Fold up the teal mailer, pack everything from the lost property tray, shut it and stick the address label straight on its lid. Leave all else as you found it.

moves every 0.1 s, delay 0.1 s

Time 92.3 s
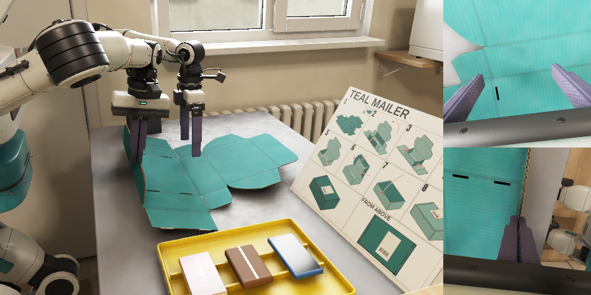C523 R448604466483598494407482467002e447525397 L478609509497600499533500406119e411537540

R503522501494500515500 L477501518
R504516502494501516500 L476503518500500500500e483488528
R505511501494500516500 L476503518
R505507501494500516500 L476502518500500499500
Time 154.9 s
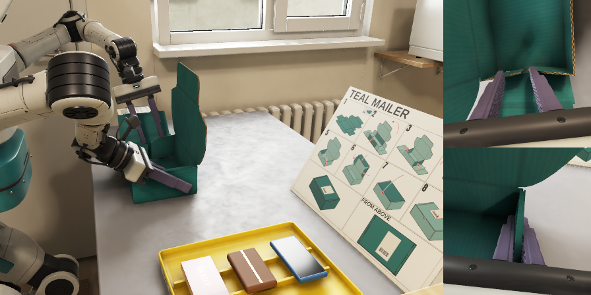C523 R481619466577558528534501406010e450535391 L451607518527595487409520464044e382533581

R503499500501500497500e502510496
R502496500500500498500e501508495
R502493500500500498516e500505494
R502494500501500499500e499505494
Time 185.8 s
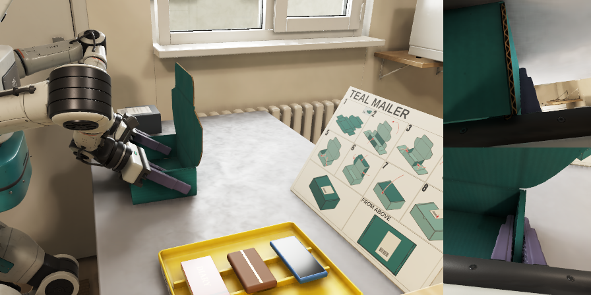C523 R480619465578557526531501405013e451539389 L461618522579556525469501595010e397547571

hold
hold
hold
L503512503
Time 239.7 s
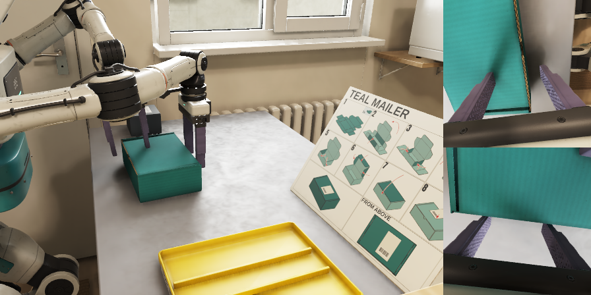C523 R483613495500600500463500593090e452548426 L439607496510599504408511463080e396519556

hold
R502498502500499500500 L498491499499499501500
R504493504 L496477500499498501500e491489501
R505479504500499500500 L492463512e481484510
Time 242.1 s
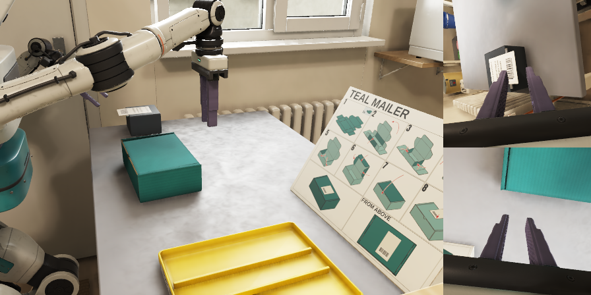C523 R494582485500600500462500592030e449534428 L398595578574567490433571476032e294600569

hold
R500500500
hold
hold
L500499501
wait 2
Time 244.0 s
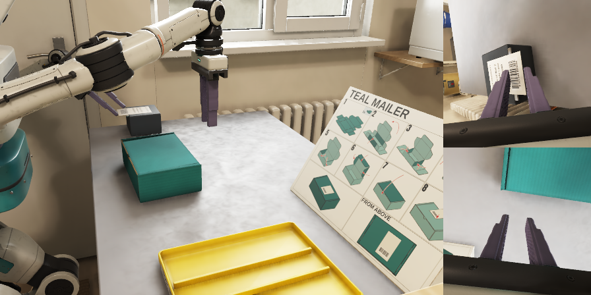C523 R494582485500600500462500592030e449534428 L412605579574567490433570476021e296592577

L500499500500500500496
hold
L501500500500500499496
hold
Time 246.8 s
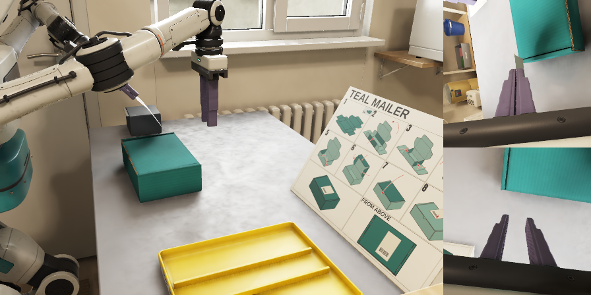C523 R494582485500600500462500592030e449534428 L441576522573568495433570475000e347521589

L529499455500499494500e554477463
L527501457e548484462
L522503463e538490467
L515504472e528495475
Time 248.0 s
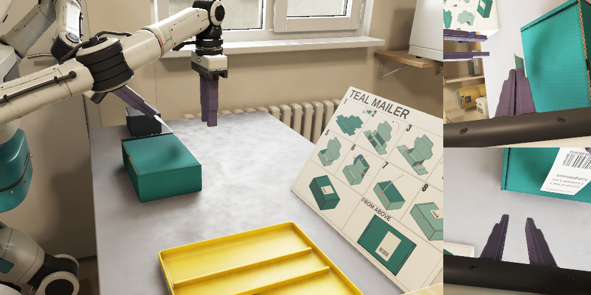C523 R494582485500600500462500592030e449534428 L458580492577563496438574474000e383507560

L496513498
R499501501 L497510499
R491505505 L494510497
R482510510 L490512495
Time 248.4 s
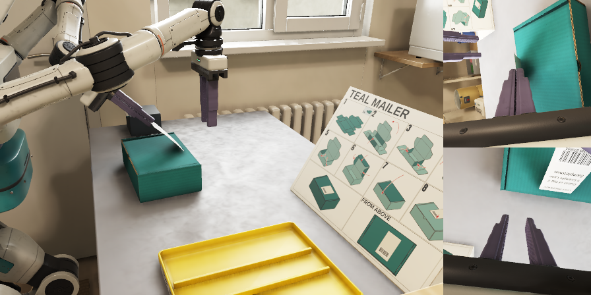C523 R493583485500600500462500592030e449534428 L456585491577563496438574474000e386509559

R479512512 L489513495
R479512512 L489515496e508502492
R479512512 L490516496
R479512512 L491517496
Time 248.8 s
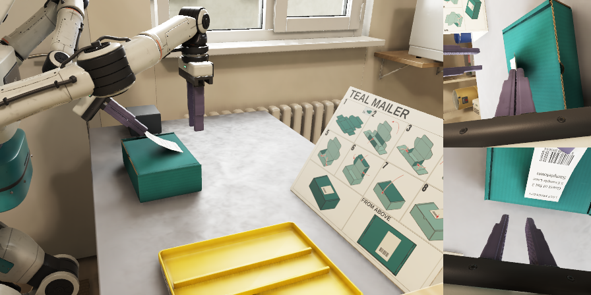C523 R484588490500600500462500592030e450536425 L451591489577563495438574474000e389511557

R479512512 L494517497
R479512512 L496516498
R480514510 L497513499
R482517506e501502498 L497511499
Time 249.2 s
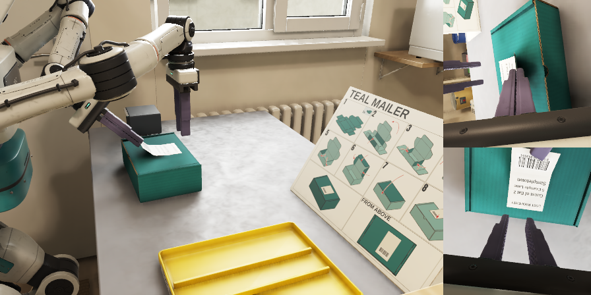C523 R475593496500600500462500592030e450538425 L448598488577563496438574474000e394514554

R485521501e503506494 L498506499
R488521498e504509492
R494519497
R498514499
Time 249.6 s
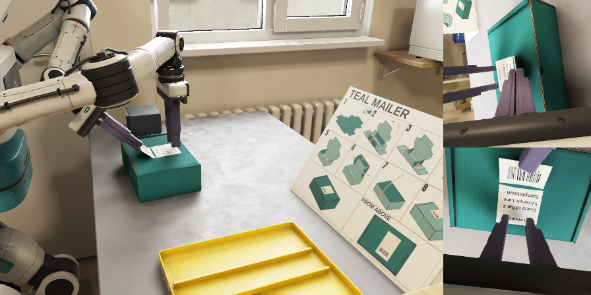C523 R469602496500600500462500592030e452540423 L448600487578563496438574474000e396516553

R500509500
R501505500
hold
hold
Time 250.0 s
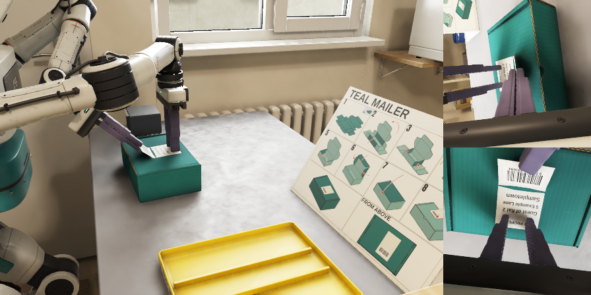C523 R468605496500600500462500592030e452542423 L448600487578563496439575474000e396516553

L499501500499500501513
L499500500
hold
L498499499
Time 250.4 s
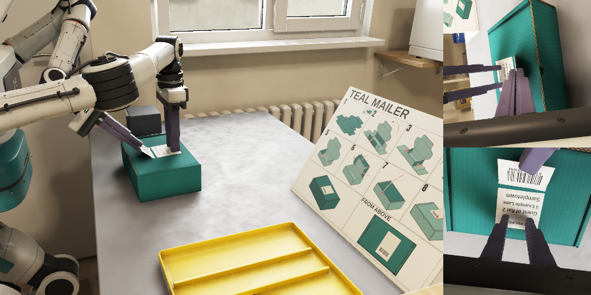C523 R468605496500600500462500592030e452542423 L448600487578563496438574474000e396516553

L494498497499500503500
L487495495498500506500e492491502
L486495494497500507500e490490504
L486495495496500508500e489492507
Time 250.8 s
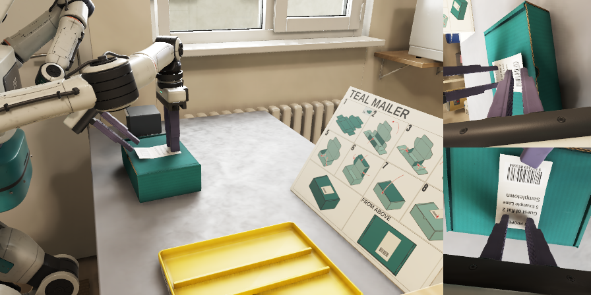C523 R468605496500600500462500592030e452542423 L444599486574567494434570472014e394514553

L487493506497500507500
L489489519498500505505
L489489524498500504500
L490488525498500505509
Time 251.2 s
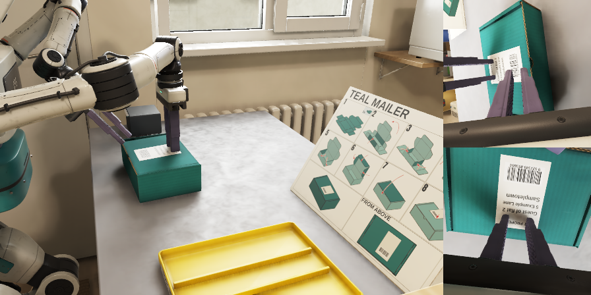C523 R468605496500600500462500592030e452542423 L438595490568573491428563469014e387512561

L492486534499499510500
R500504500 L493484543499498514503
R496500498 L496484545499498517500
R492496496 L499485545500498518503e473510520
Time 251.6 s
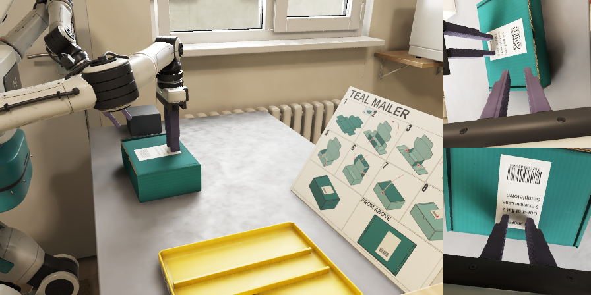C523 R468605496500600500462500592030e452542423 L435588506555583490420549467026e369514577

R489497495 L499484544500498519500e484507511
R489502495 L498484544501497519503
R493507497 L498485545501497519500
R497506499 L499485545501498519503
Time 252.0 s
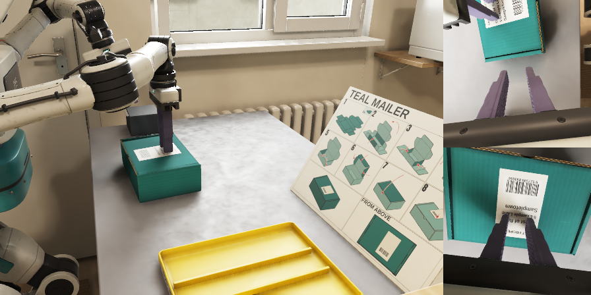C523 R464605494500600500461500592030e452541420 L434581526530595491410525464032e361518585

R495500498 L499484545501498519500
R490495496 L499485542501497518526
R489496495 L499491526501498511500
R489502495 L499497509501499504540
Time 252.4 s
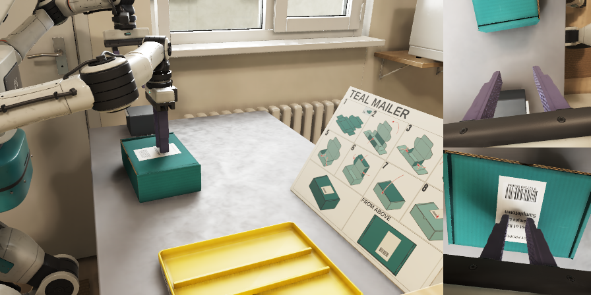C523 R461604493500600500462500592030e453541418 L434574544505599490408501461061e364520584

R493507497 L500501502502500501539
R497507498 L500501501
R495499497
R491495496
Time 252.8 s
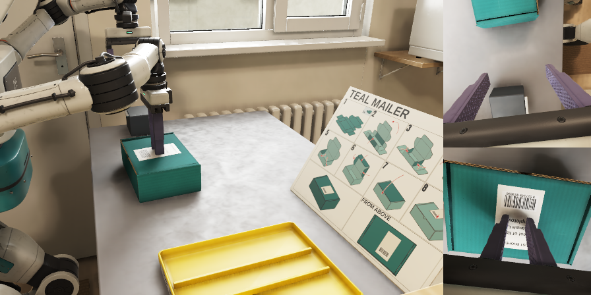C523 R458605492501600500462500592030e453541417 L433574545503600491408499461100e365519584

R489496495
R488502495
R493506497
R497506499
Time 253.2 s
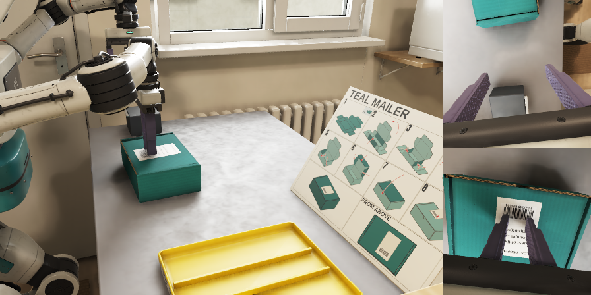C523 R453605490500600500461500592030e453540415 L433574545503600492408500461100e365519584

R496499498
R491494496
R489495495
R489502495
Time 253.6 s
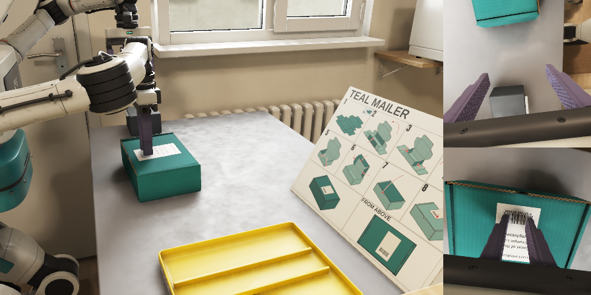C523 R451604488500600500462500592030e453540414 L433574545503600492408500461100e365519584

R493507498
R498508499
hold
R500503500
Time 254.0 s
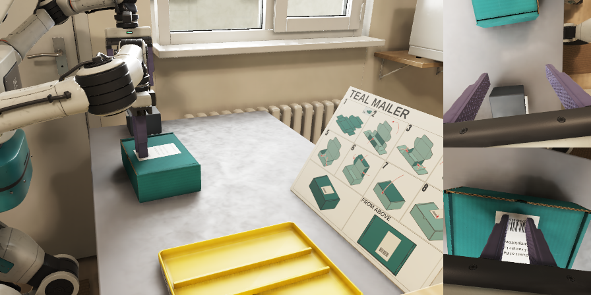C523 R448605487501600500462500592030e453540412 L433574545503600492408500461100e365519584

R500494500
R501483499500500500514
R508469496500500500500
R515462492500500500530
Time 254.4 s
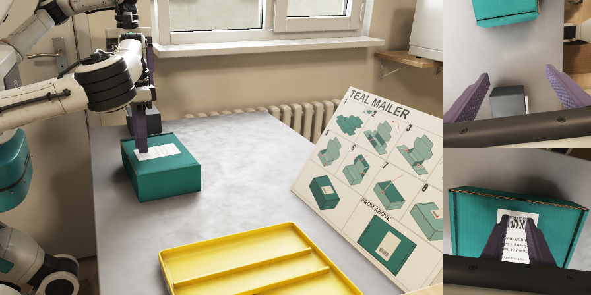C523 R449600487501600500461500592030e453539412 L433574545503600492408500461100e365519584

R520461488
R522464484499500500540
R525470479499500500523
R527476475500500500517e496490482
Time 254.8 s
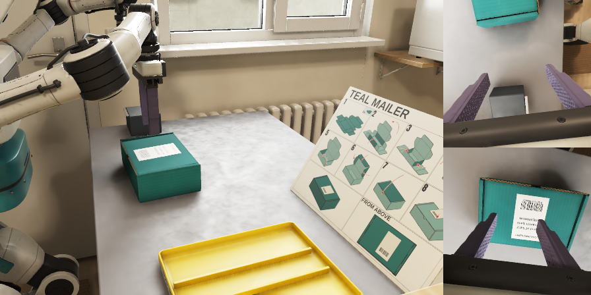C523 R458584481500600500461500592074e451532409 L433574545503600492408500461100e365519584

R529481471e493485478
R529484469500500500513e494489479
R529485468e496494481 Le499497499
R528487470e494491485
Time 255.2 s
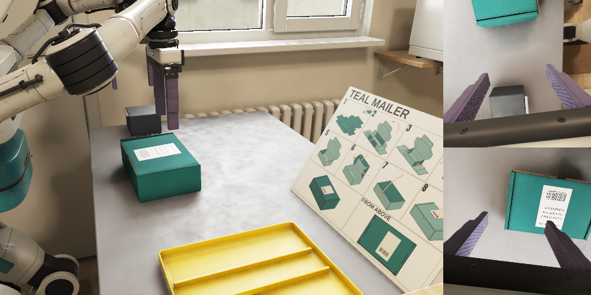C523 R471575468500600500461500592100e449528400 L433574545503600492408500461100e365519584

R517492482e495491492
L500500500
R501500500
hold
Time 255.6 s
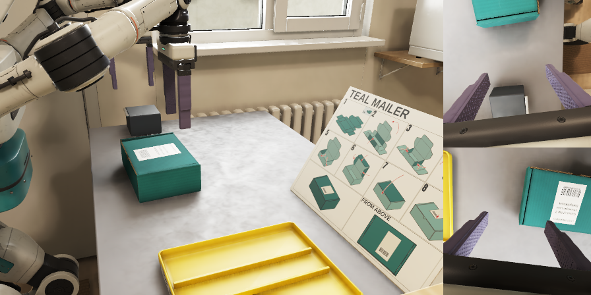C523 R477572461500600500461500592100e447525395 L433574545503600492408500461100e365519583

hold
hold
hold
hold
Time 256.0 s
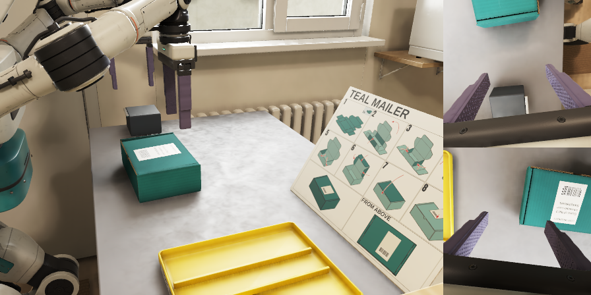C523 R477572461500600500461500592100e447525395 L433574545503600492408500461100e365519583

hold
hold
hold
hold
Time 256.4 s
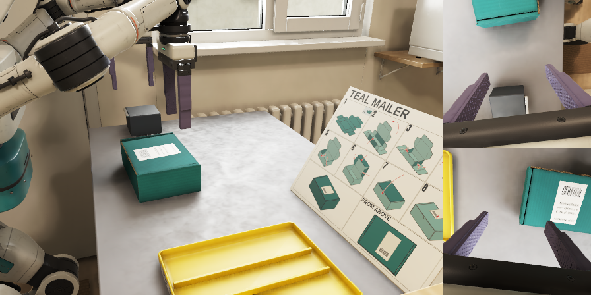C523 R477572461500600500461500592100e447525395 L433574545503600492408500461100e365519583

done
